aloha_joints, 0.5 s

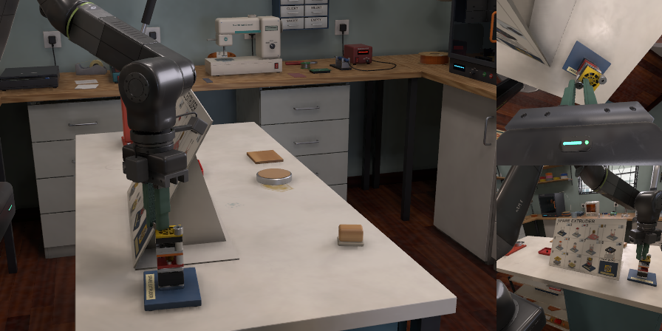R joints 36 49 66 0 65 107, 503 -407 124, 0 0 -100, 60 -80 0, 15. Torso joints 444. Base. Camera 503 -1414 519, 14 95 -29, 99 -15 -2
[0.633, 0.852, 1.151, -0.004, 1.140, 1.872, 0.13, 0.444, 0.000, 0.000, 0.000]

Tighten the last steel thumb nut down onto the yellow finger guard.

[0.635, 0.850, 1.154, 0.001, 1.133, 1.867, 0.22, 0.444, 0.000, 0.000, 0.000]
